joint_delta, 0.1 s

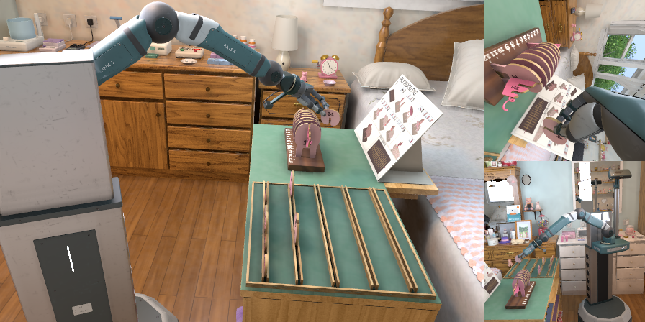R joints 86 49 73 -3 -64, 89 -793 235, -50 -61 -62, 76 -65 2, 0, tips 16 39 124, 21 55 125, 3 53 125. Torso joints 591. Base. Camera -948 -135 706, 82 -30 -49, -33 -94 3

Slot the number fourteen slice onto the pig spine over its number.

R500501499500500499t501516494i499490496m501492496 B447498551
